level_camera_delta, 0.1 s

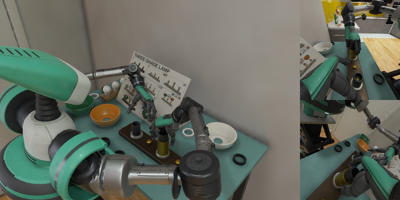R 43 716 743, 0 100 0, -87 0 50, 65, tips 15 6 124, 23 86 125, 6 86 125, -10 41 63, -22 40 57. L -59 701 888, -31 79 -53, -86 0 50, 96, tips 15 11 123, 24 -104 125, 6 -106 125, -10 -40 66, -21 -39 60. Base. Camera 823, -1 57 82, 100 1 0

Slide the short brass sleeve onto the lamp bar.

R500487500500500500501t500500500i500500500m500500500r500500502l500500500 L493498511502497499481t500484501i500512500m500512500r500500500l500499500 B500500500
